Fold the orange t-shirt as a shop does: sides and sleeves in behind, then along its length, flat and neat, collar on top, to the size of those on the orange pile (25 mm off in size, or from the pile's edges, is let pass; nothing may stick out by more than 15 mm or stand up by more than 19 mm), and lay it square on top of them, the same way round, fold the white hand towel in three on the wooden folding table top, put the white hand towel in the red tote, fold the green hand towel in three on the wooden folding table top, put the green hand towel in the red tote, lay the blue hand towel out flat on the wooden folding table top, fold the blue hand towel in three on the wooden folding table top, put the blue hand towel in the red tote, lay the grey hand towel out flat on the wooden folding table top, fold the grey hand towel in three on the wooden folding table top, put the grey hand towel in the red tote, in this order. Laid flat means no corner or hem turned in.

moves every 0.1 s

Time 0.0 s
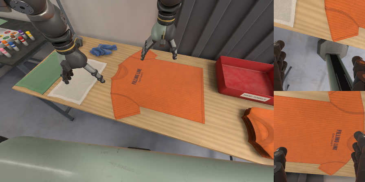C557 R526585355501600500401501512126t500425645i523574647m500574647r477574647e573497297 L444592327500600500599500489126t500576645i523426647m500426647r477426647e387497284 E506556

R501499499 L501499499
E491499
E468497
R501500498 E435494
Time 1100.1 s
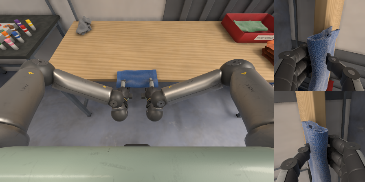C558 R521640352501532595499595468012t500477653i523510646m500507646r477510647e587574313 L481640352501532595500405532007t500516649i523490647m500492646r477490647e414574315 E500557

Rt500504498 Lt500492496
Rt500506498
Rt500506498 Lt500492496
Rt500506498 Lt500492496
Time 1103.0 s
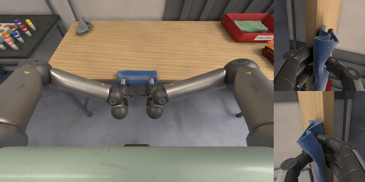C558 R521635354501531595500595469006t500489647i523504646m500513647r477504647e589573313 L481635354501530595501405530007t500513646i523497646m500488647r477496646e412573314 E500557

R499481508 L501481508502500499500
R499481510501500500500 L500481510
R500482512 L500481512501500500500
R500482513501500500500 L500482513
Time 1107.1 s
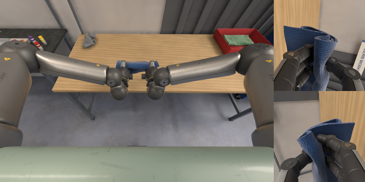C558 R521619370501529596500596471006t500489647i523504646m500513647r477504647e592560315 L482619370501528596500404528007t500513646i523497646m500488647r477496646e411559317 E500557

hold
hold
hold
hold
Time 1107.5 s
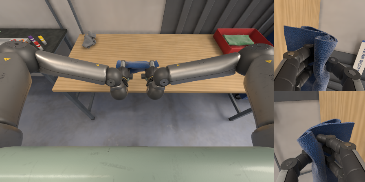C558 R521619370501529596500596471006t500489647i523504646m500513647r477504647e592560315 L482619370501528596500404528007t500513646i523497646m500488647r477496646e410559316 E500557

hold
hold
hold
hold
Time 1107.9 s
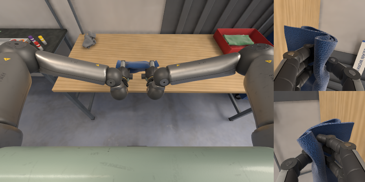C558 R521619370501529596500596471006t500489647i523504646m500513647r477504647e592560315 L482619370501528596500404528007t500513646i523497646m500488647r477496646e410559316 E500557

hold
hold
hold
B501499500
B502495500
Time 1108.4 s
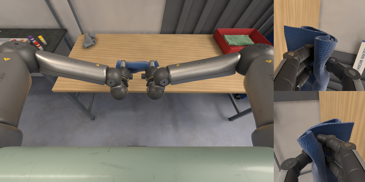C558 R521619370501529596500596471006t500489647i523504646m500513647r477504647e592560315 L482619370501528596500404528007t500513646i523497646m500488647r477496646e410559317 E500557

B504491500
B506487500
B508482500
B509478500
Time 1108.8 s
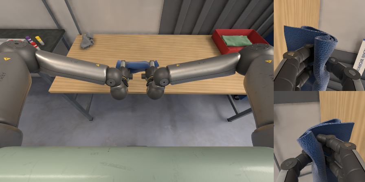C558 R521619370501529596500596471006t500489647i523504646m500513647r477504647e591560314 L482619370501528596500404528007t500513646i523497646m500488647r477496646e410559316 E500557

B511474500
B513471499
B515467500
B517463500
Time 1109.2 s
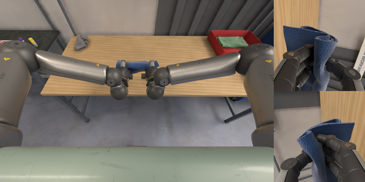C558 R521619370501529596500596471006t500489647i523504646m500513647r477504647e590560314 L482619370501528596500404528007t500513646i523497646m500488647r477497646e409559316 E500557

B518459500
L502499499 B519456499
B521453499
B522450500
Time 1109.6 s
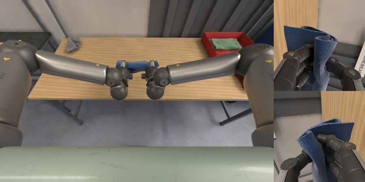C558 R521619370501529596500596471006t500489647i523504646m500513647r477504647e589560314 L482619370501528596500404528007t500513646i523497646m500488647r477497646e408559316 E500557

B523448500
B525444500
B526442500
B527440500
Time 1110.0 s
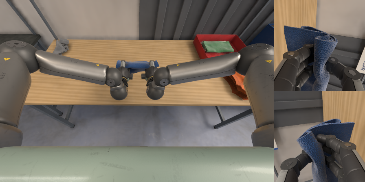C558 R521619370501529596500596471006t500489647i523504646m500513647r477504647e589560313 L482619370501529596500404529007t500513646i523497646m500488647r477497646e407559315 E500557

B528438499
B528436499
B529434499
B529434500
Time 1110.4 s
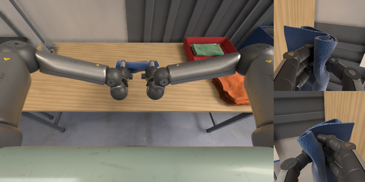C558 R521619370501529596500596471006t500489647i523504646m500513647r477504647e588560313 L482619370501528596500404528007t500513646i523497646m500488647r477497646e407559315 E500557

B530433500
B530432500
B530432499
B530432499
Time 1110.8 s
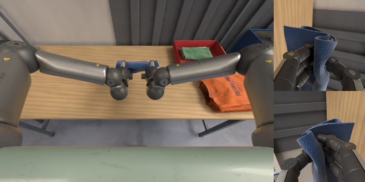C558 R521619369501529596500596471006t500489647i523504646m500513647r477504647e592560314 L482619370501529596500404529007t500513646i523497646m500488647r477497646e410559316 E500557

B531431499
B531432500
B530433500
B529433500
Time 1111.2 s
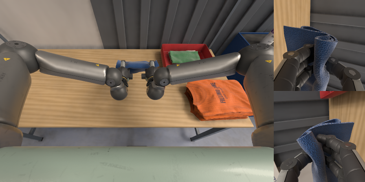C558 R521619370501529596500596471006t500489647i523504646m500513647r477504647e592560314 L482619370501528596500404528007t500513646i523497646m500488647r477497646e410559316 E500557

B529434500
B528437499
B528438499
B527440500
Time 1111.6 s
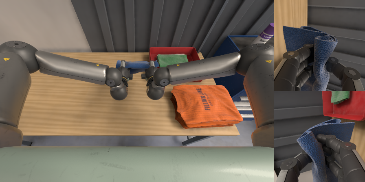C558 R521619370501529596500596471006t500489647i523504646m500513647r477504647e588560313 L482619370501528596500404528007t500513646i523497646m500488647r477497646e407559315 E500557

B526441500
B524444499
B523447499
B522451500
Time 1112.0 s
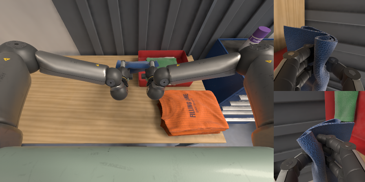C558 R521619369501529596500596471006t500489647i523504646m500513647r477504647e588560313 L481619370501528596500404528007t500513646i523497646m500488647r477497646e407559315 E500557

B521453500
B519456500
B518459500
B516464500
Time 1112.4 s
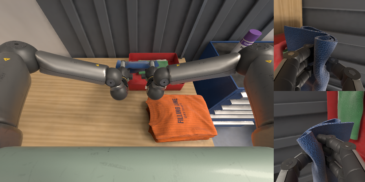C558 R521619369501529596500596471006t500489647i523504646m500513647r477504647e589560313 L481619370501528596500404528007t500513646i523497646m500488647r477497646e408559315 E500557

B515467499
B513471500
B512474500
B510478500
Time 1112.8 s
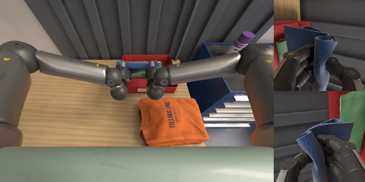C558 R521619369501529596500596471006t500489647i523504646m500513647r477504647e590560314 L482619370501528596500404528007t500513646i523497646m500488647r477497646e409559316 E500557

B508483500
B505488500
B504491500
hold
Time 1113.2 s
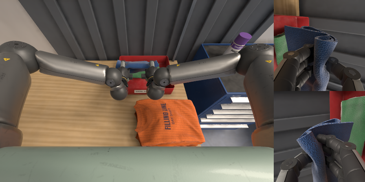C558 R521619369501529596500596471006t500489647i523504646m500513647r477504647e591560314 L482619370501528596500404528007t500513646i523497646m500488647r477497646e410559316 E500557

hold
hold
hold
hold
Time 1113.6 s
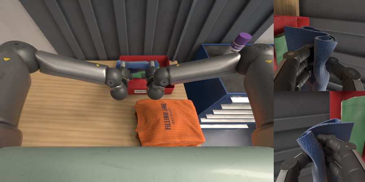C558 R521619370501529596500596471006t500489647i523504646m500513647r477504647e592560315 L482619370501528596500404528007t500513646i523497646m500488647r477497646e411559317 E500557

hold
hold
hold
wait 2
R502499504 L502499504
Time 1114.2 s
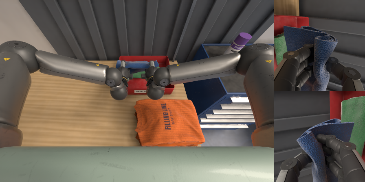C558 R521619370501529596500596471006t500489647i523504646m500513647r477504647e592560315 L482619370501528596500404528007t500513646i523497646m500488647r477497646e410559316 E500557

R504500510499500500500 L505500510499500500500
R506500515497500500500 L508500515498500500500
R508501518497500500500 L508501517496499500500
R509501519497499500500 L509500519496499500500
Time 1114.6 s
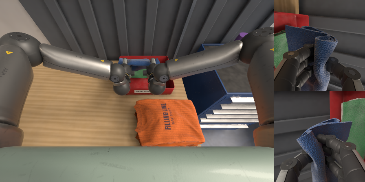C558 R524620376501531595500595469006t500489647i523504646m500513647r477504647e586547317 L484619376501532595500405532007t500513646i523497646m500488647r477497646e416554319 E500557

R509501520496500500500 L509501519497500500500
R509500521496500500500 L509500520497500500500
R509501520496500500500e491475497 L510500520497500500500
R509500520497500500500e500485496 L510501520497500500500
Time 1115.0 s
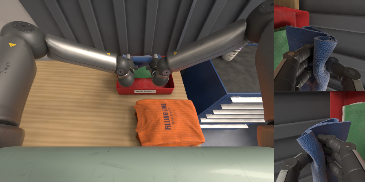C558 R528621386501536593500593464006t500490647i523504646m500513647r477504647e580532317 L489620386500536593500407536007t500513646i523497646m500488647r477497646e423547321 E500557

R509501520497499501500e507494497 L509501520496500500500
R510501521497499500500e510499497 L509500520496500500500
R510500521497499500500e511503498 L510501520497500500500
R509501520497500500500e511507498 L509502520497499500500
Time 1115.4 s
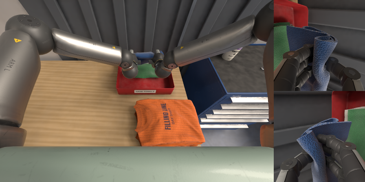C558 R532622395500541591500591459006t500490647i523504646m500513648r477504647e584531316 L493621395500541591500409541007t500512646i523497646m500488647r477497646e429544321 E500557

R508502520496500500500e511510498 L508502520497499500500
R507503520496499500500e512513498 L507503519497500500500
R506504520497499500500e508515500 L506504519496500500500
R504507519496500500500e505519501 L503506519496500500500
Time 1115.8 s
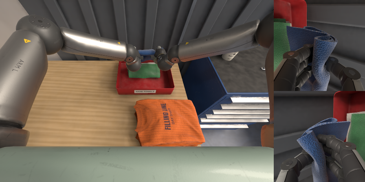C558 R535624404500546589500589454006t500490647i523504646m500514648r477504647e589536315 L496623404499546589500411546007t500512646i523497646m500488648r477497646e434545322 E500557

R502509519495500500500e502521502 L502509519495500500500m500510496
R501511519495500500500e498521503 L500511519495500500500
R500511518496500500500e497523503 L499512518495500500500
R499513516496500500500e494523503 L498513516495500499500
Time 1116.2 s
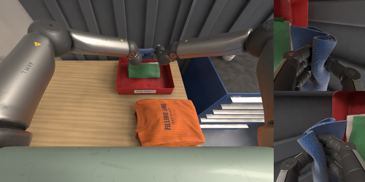C558 R536628413500552585500585448006t500490647i523504646m500514648r477504647e590545316 L497628413499552585500415552007t500512646i523496646m500488648r477497646e439548322 E500557

R500515513495500500500e491519504 L499514513495501499500
R499515510496500500500e488514505 L499515509497501500500
R499515506498500500500 L499516506498500500500
R499516502498500500500 L499517502498500500500
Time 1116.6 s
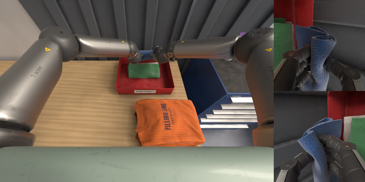C558 R536635418500557582500582443006t500490647i523504646m500514648r477504647e586551317 L497635418500557582500418557007t500512646i523496647m500488648r477497646e442553322 E500557

R500513501 L499512502
R500507500 L499508500499500500500
hold
L499498498
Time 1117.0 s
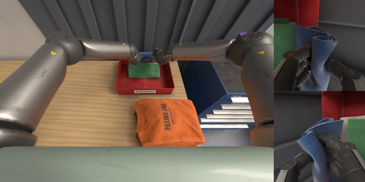C558 R536640419500558581500581442006t500490647i523504646m500514648r477504647e584553317 L497640419500558581500419558007t500512646i523496647m500488648r477497646e444555322 E500557

hold
hold
hold
L498499499
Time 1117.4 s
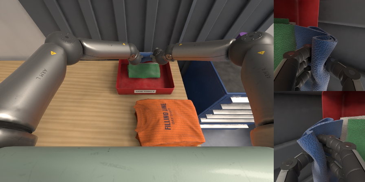C558 R536640419500558582500582442006t500490647i523504646m500514648r477504647e585553317 L497640419500558581500419558007t500512646i523496647m500488648r477497646e444555322 E500557

R499498500
L498498499
hold
hold
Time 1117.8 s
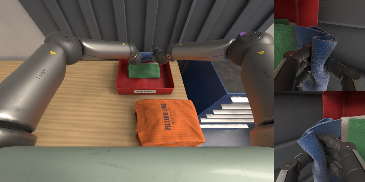C558 R536640419500558582500582442006t500490647i523504646m500514648r477504647e584553317 L496640419500558581500419558007t500512646i523496647m500488648r477496646e444555322 E500557

hold
hold
hold
hold
R500500496 L499501496
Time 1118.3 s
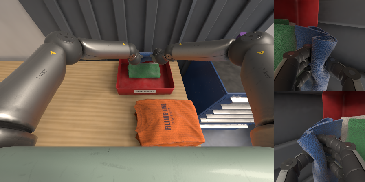C558 R536640419500558582500582442006t500490647i523504646m500514648r477504647e584553317 L496640419500558581500419558007t500512646i523496647m500488648r477496646e443555322 E500557

R500502493 L499502493
R499504491 L499504491
R499504490 L499504491
R500505489 L499505490
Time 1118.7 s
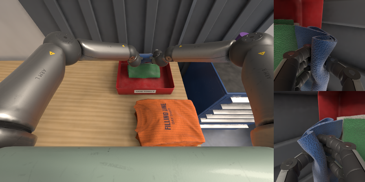C558 R535641417500558581500581442006t500490647i523504646m500514648r477504647e585554317 L496641417500558581500419558007t500512646i523496647m500488648r477497646e442555322 E500557

R500505489 L499505489
R500505489 L499506489
R500505490 L499506489
R500506490 L500506489
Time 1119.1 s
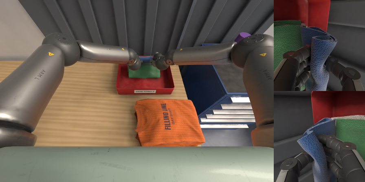C558 R536644412500558582500582442006t500490647i523504646m500514648r477504647e587555317 L496644412500558581500419558007t500512646i523496647m500488648r477496646e441556322 E500557

R500506489 L499506489
R500506490 L499506490
R499506490 L499506490
R499506490 L499506490
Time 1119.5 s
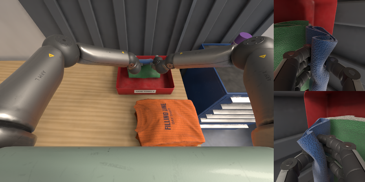C558 R536648408500558582500582442006t500490647i523504646m500514648r477504647e588556316 L496647408500558581500419558007t500512646i523496647m500488648r477496646e440558322 E500557

R500507490499500500500 L499507490
R500507490e504510497 L499507490e503503500
R500507490e507512496 L500507490
R501507491 L500507491
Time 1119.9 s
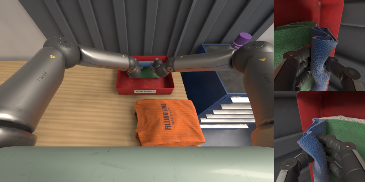C558 R536651404500559581500581441006t500490647i523504646m500514648r477504647e591559315 L496651404500558581500419558007t500512646i523496647m500488648r477496646e440559322 E500557

R500508491 L499509491
R499508492 L499508492
R499509492 L499508492
R500508493 L499508493
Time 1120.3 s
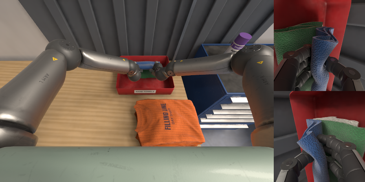C558 R536655401499559581500581441006t500490647i523504646m500514648r477504647e591562314 L496655401500558581500419558007t500512646i523496647m500488648r477496646e440561321 E500557

R500507494 L499508494
R500506495 L500507495
R500506496 L500505496
L499502497
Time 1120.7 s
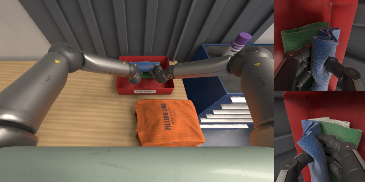C558 R536659399499559581500581441006t500490647i523504646m500514648r477504647e590563314 L496659399500558581500419558007t500512646i523496647m500488648r477496646e441563321 E500557

R499500498
hold
hold
hold
R500500497 L499500497
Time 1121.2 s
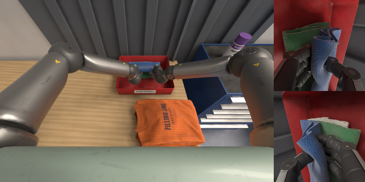C558 R536659399499559581500581441006t500490647i523504646m500514648r477504647e590564314 L496659399500558581500419558007t500512646i523496647m500488648r477496646e441564321 E500557

R500500495 L499500494499499499500
R500500493499500500500 L499500493
R500499494 L499500493499500500500
R500499496 L499500495499500500500
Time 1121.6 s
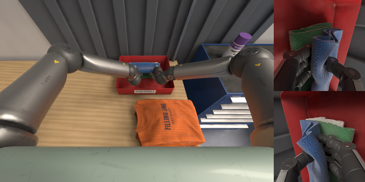C558 R536659397499559580500580441006t500490647i523504646m500514648r477504647e591564314 L496660397499559581499419559007t500512646i523496647m500488648r477496646e440564321 E500557

hold
hold
hold
Lt500500498i500497500m500501499r500497500
Lt500504499
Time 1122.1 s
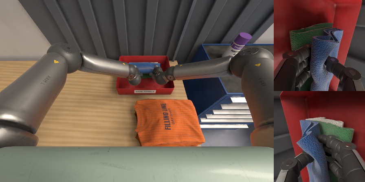C558 R536660397499559580500580441006t500490647i523504646m500514648r477504647e591564314 L496660397499560580499420560008t500512646i523496647m500487648r477496647e440564321 E500557

Lt500505499i500497500r500497500
Lt500507500i500497500r500497500
Lt500508500i500496500r500496500
Lt500508501i500496500
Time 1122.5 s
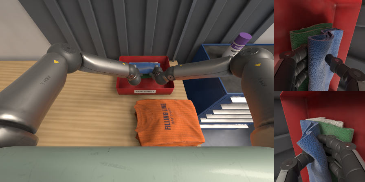C558 R536660397499559580500580441006t500490647i523504646m500514648r477504647e591564314 L496660397499560580499420560016t500521645i523491647m500488647r477490647e440564321 E500557

Lt500508500
Lt500509500
L500499499t500508500r500499500
Lt500509500
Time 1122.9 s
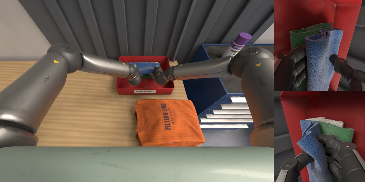C558 R536660397499559580500580441006t500490647i523504646m500514648r477504647e591564314 L496660397499560580499420560023t500529646i523489647m500488647r477489647e440564321 E500557

Lt500509500
Lt500509500
Rt500503497i500503500m500497499r500503500 Lt500509499
Rt500496499
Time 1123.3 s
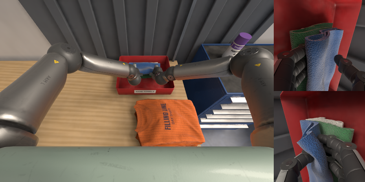C558 R536660397499559580500580441008t500489647i523506647m500514648r477505647e591564314 L496660397499560580499420560034t500540645i523489647m500488647r477489647e440564321 E500557

Rt500496499i500503500r500503500
Rt500496499i500504500r500503500
Rt500496499i500504500r500503500
Rt500495499r500503500
